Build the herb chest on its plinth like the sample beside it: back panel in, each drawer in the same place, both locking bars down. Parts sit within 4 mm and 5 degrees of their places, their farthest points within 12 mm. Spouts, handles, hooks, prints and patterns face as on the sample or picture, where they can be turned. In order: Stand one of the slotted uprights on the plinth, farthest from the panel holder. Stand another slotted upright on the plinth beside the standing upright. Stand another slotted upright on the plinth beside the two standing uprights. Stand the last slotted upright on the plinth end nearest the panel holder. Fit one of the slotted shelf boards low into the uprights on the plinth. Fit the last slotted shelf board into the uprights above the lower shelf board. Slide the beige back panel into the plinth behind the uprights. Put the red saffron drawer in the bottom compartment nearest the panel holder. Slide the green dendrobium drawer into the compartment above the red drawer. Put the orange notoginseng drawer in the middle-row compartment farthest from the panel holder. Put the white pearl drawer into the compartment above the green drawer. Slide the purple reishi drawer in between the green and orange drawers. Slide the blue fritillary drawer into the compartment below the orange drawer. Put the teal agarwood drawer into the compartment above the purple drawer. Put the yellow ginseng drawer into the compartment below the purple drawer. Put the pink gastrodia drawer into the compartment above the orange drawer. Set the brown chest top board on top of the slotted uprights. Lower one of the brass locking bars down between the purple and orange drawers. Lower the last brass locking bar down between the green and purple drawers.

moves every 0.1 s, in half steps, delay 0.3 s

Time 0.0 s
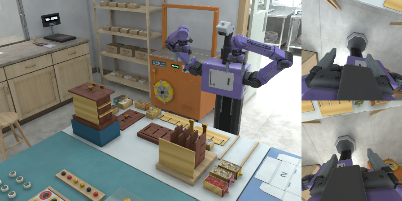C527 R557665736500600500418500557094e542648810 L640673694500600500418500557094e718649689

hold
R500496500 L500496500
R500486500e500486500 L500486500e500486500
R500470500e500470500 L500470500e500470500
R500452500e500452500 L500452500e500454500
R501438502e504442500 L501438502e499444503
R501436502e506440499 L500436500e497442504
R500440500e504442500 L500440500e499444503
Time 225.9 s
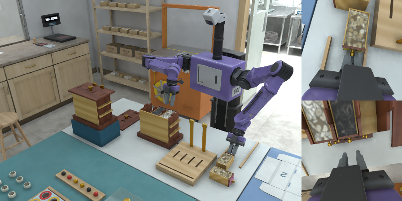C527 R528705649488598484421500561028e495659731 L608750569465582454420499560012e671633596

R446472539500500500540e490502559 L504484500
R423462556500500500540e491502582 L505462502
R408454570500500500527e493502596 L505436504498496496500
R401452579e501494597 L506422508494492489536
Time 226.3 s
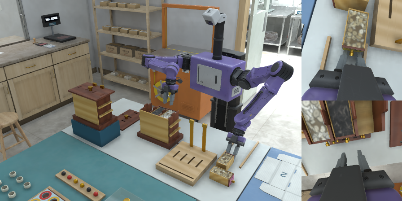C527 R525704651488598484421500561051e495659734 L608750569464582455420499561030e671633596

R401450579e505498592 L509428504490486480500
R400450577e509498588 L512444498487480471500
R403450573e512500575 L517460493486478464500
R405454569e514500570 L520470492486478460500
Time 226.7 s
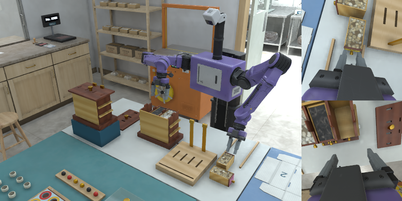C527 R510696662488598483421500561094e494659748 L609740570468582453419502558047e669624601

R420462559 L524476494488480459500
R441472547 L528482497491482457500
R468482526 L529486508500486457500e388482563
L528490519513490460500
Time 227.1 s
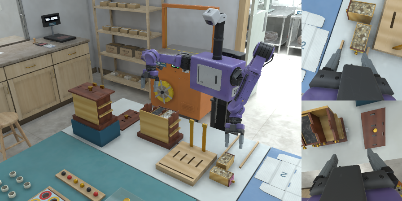C527 R494688675488598483421500561094e496659763 L612732569491582443415523547066e650611611

R496498502 L519496524528496472500
L508504523538502487500
L495510516546504501500
L487516509548504509500
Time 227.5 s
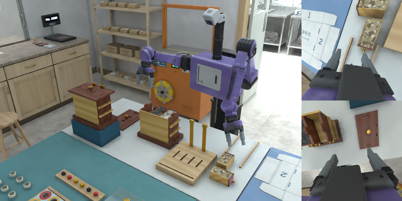C527 R488685679488598484421500561094e497659767 L617730570515582444420543541066e630607621

L478516496548504514500
L469516489547504516500
L462512479545504517500
R500500500 L460510476543502518500
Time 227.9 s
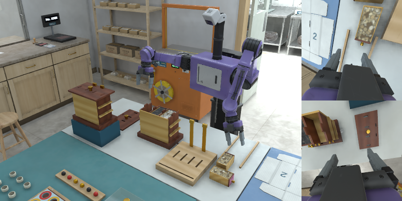C527 R488685679488598484421500561094e497659768 L616731573515593466421532552066e637606619

L465508476535502516500
L471506479527502513500
L482504487515502508500
hold
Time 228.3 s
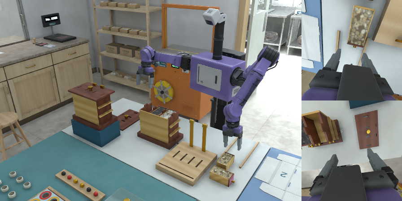C527 R488685679488598484421500561094e497659768 L610734569505599491420509559066e655616605

hold
hold
hold
hold
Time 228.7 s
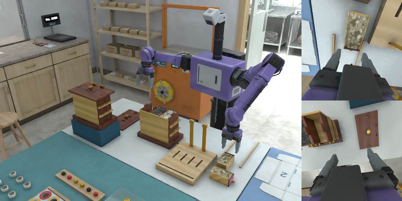C527 R488685679488598484421500561094e497659768 L607734567500600501420500560066e660623599

hold
L500512500
L499524498
L497544495e479518482
L495554491498500501500e473524478
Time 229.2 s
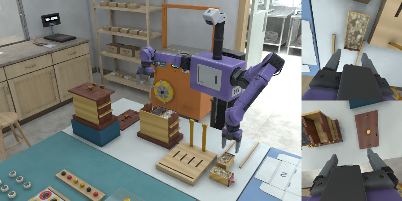C527 R488685679488598484421500561094e497659767 L607734567500600501420500560066e660623599

L495554491e476524479
L496542493e483522484
L498524496e490514489
Le495506496
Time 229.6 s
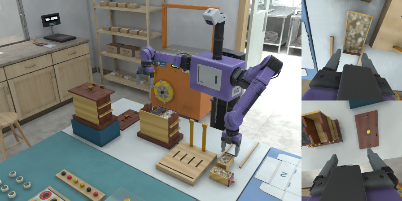C527 R488685679488598484421500561094e497659767 L607741566501600500420500560066e657625597

hold
L500500500500500500460
L500500500500500500460
L500500500500500500460
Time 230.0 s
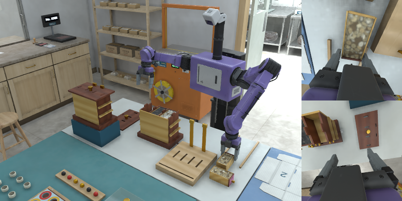C527 R488685679488598484421500561094e497659767 L606746566500600500420500560066e654628595

L500500500500500500490
L500496500500500500490
L500482500500500500490
L500466500
L500452500
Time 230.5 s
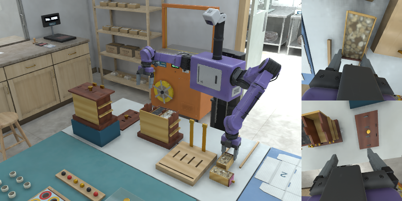C527 R488685679488598484421500561094e497659767 L606746566500600500420500560056e654628595

L501450502
L500462500
hold
L500494500
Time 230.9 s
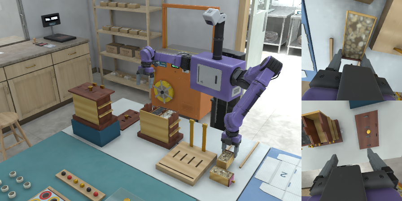C527 R488685679488598484421500561094e497659767 L606740566500600500420500560056e656626596

hold
hold
L500484513
L499470532e505474522
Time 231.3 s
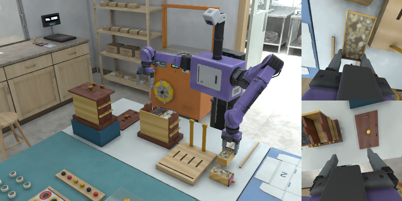C527 R488685679488598484421500561094e497659767 L606737566500600500420500560056e658624598

L497462567e508458537
L494464600e503450546
L486476625e495452547
L478484635e482456543
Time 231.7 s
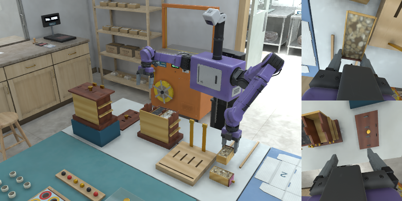C527 R488685679488598484421500561094e497659767 L606734568500600500420500560056e659623599

L467496636e464464535
L457502633e449470529
L446506630e433478523
L437506625e420484524
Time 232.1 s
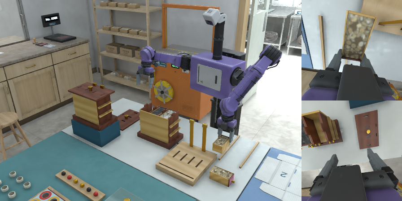C527 R488685679488598484421500561094e497659767 L604730588500600499420501560056e658615607

L429506623e411488524
L422506619e404492527
L417506618e401498531
L416504616e401502536
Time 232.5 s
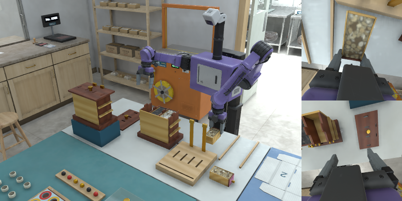C527 R488685679488598484421500561094e497659767 L595731610501600499420501560056e647610612

L411504614e403508539
L410504612e405514543
L403506609e406522544
L400508606e407528546
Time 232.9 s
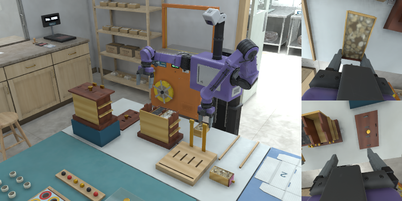C527 R488685679488598484421500561094e497659767 L581732629501600499420502560056e631609618

L393510598e409536545
L390512591e411542546
L383514579e414550543
L381516566e419556540
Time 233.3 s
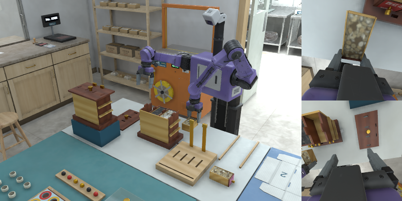C527 R488685679488598484421500561094e497659767 L566733647501600499420502560056e614611625

L394516548
L417512532
L449506515e474532502
hold
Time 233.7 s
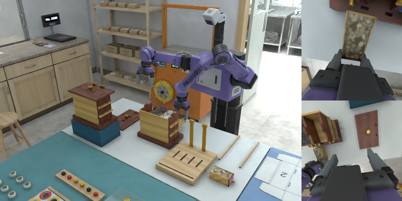C527 R488685679488598484421500561094e497658767 L547736659501600499420501560056e600619633

hold
hold
hold
hold
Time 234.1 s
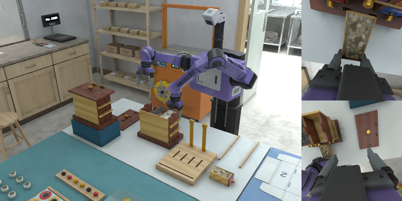C527 R488685679488598484421500561094e497659767 L538737662501600500420501560056e594625635

hold
L500500500
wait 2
L494502492
L488504481
L485504476
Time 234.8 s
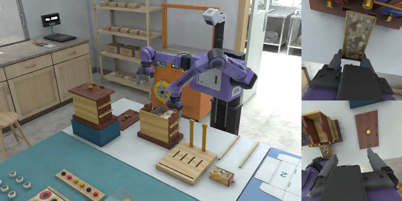C527 R488685679488598484421500561094e497659767 L538737662500600500420500560056e594626634

L485502476
L484500479
L485500481
L491500487
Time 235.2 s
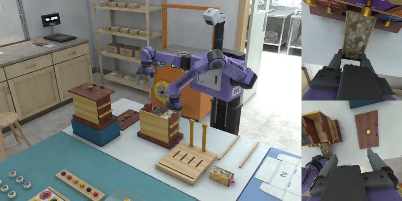C527 R488685679488598484421500561094e497659767 L536738660500600500420500560056e593627633

hold
hold
hold
L492498489
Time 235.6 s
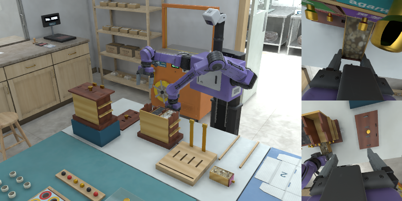C527 R488685679488598484421500561094e497659767 L534738657500600500420500560056e593628631

L482498478
L474500468
L476502467
L484502477
L492500489498500501510
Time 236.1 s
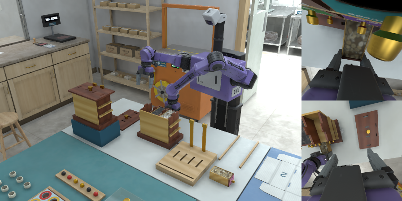C527 R488685679488598484421500561094e497659767 L533738655500600500420500560056e593629631

hold
L500500500
hold
L503500501
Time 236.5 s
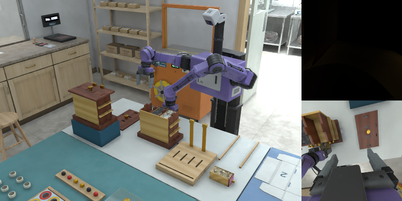C527 R488685679488598484421500561094e497659767 L530738651500600500420500560061e592631629

L511500512e501492511
L520500526e501486515
L528500537e503482519
L529498539e504484516
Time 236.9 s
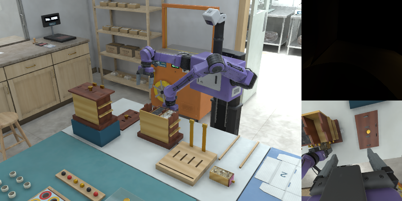C527 R488685679488598484421500561094e497659767 L530738651500600499420501560066e592631629

L521500527e504490512
L512500514e501496506
Le499498503
hold
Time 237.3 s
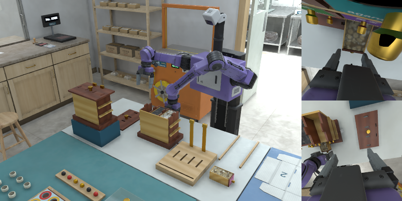C527 R488685679488598484421500561094e497659767 L534738657500600499420500560066e592629632

hold
L500500500502500499462
hold
hold
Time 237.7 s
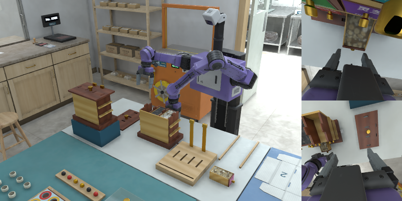C527 R488685679488598484421500561094e497659767 L535738658500600499420500560066e593628633

hold
hold
Le501514477
Le502530452
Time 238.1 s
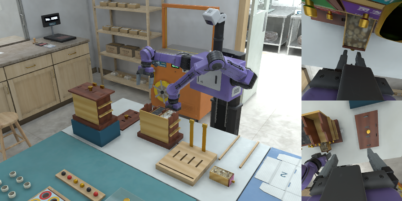C527 R488685679488598484421500561094e497659768 L535738658500600500420500560028e593628632

Le504548430
Le504558426
Le507566427
Le508570433
Le508578437
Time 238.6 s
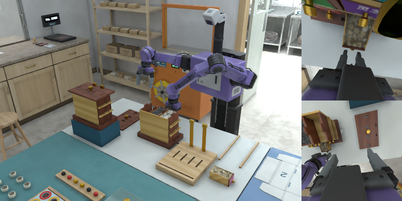C527 R488685679488598484421500561094e497659768 L535738658501600500420500560028e593632626

L500500500498500501500e507576449
L499500498493500504500e506552468
L498500496489500508500
L498498496479502516500
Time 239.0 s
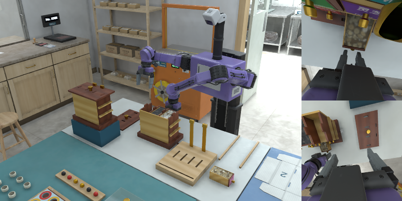C527 R488685679488598484421500561094e497659768 L535738658500600500420500560028e594643614

L496498497473502521500
L495498496466502526500
L495498494465500527500
L495496494463500528500
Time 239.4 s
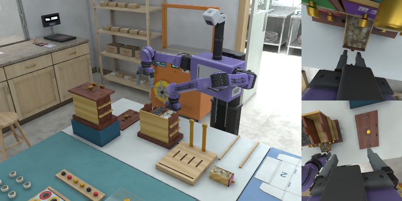C527 R488685679488598484421500561094e497659767 L535738657497600494420501560028e595649611

L495496494465500527500
L494496492466502526500
L487496484471502522500
L476496467481500515500
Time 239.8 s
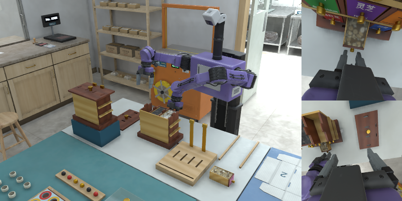C527 R488685679488598484421500561094e497659767 L534738656481595475420500560028e593643617

L462498448
L452498435
L451500431
L457500443
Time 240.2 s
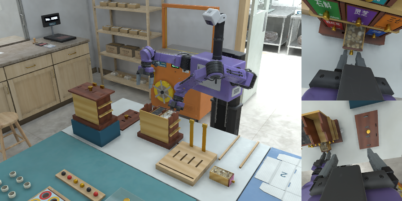C527 R488685679488598484421500561094e497659767 L532737654469586459421500561028e590639624

L469500458
L481500476
hold
hold
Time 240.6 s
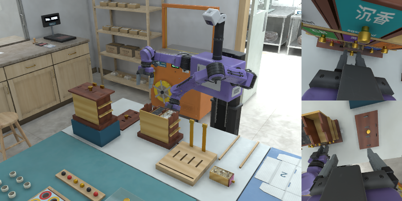C527 R488685679488598484421500561094e497659767 L524737643469585458420500560028e591640621

hold
hold
R496502497496494502500 L513494516
R493504495492488502500 L526488532499502503500
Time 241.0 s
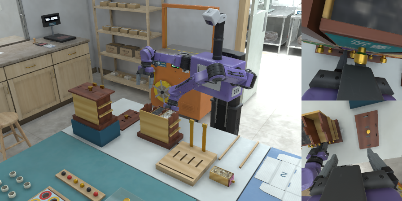C527 R488685679488598484421500561094e497659767 L521737640468585458420500560028e591641620

R486508489483480502500 L535480550501506506500
R480510488476472501500 L537478553501510511538
R477514485471466501500 L527482547505518518500
R474514484470464502500 L517484536508526525500
R473514483471464504500 L509486529511532530500
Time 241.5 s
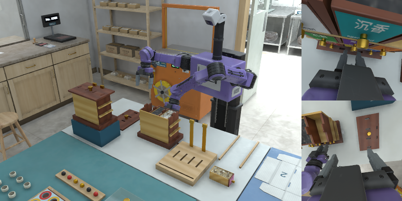C527 R487686678488597479417502556094e497660769 L524736644467585458421499561028e592639621

R473514483471464504500 L508486525512534532500
R475514482471464504500 L508484525512534532500
R474514484468464503500 L508482525514534531500
R475514486468464503500 L507480526514534531500
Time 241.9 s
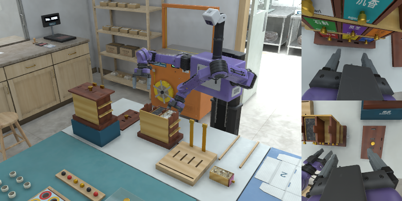C527 R483688676493592462408509538094e499665775 L528733652451581467431487571066e595635618

R475514486468464503500 L508480525516536530500
R477512485471464504500 L508478523516536530500
R477512485471464504500 L508476520516536530500
R477512485471464504500 L508472520516536530500
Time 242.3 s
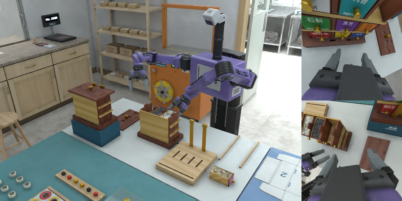C527 R478691673502584445402512516094e501668780 L529730656432572484450470581066e601636611

R476512488468464503500e497522495 L509470518517536527500e564554433
R476512488468464503500 L509466518517536527500e571560434
R476514488468464503500 L507462514518536527500e579566436
R477512487471464504500 L508458511518538527500
